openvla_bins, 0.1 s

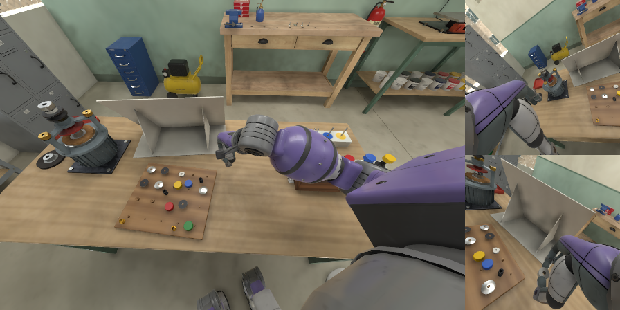R -29 12 518, -16 64 75, -37 -74 55, 8, tips 17 30 107, 18 62 108, 6 45 64, -10 42 58. L -455 76 114, 0 60 80, 41 73 -55, 96, tips 15 12 123, 21 -106 124, 4 -106 125, -12 -107 122. Base. Head -24 53. Camera 566, 0 -60 -80

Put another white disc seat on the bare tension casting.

144 119 133 128 133 133 0 128 128 128 128 128 128 128 128 128 128 128 128 128 128 128 128 128 128 255 128 128 128 128 128 128 128 128 128 128 128 128 128 128 128 128 128
